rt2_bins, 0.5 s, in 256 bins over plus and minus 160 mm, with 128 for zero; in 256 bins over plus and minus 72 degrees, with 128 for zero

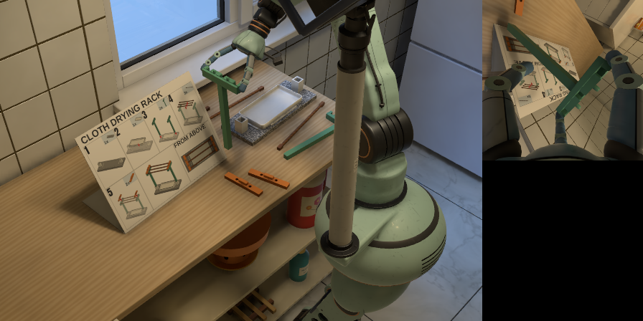R 453 35 312, -1 73 -68, 0 68 73, 130, tips 0 -59 149, 73 35 147, -72 34 147. Base. Camera -539 1035 1289, 51 -54 -67, -73 -69 0

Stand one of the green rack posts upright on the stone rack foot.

0 172 49 139 128 128 130 47 128 128 128 128 128 128 128 128 128 128 128 128
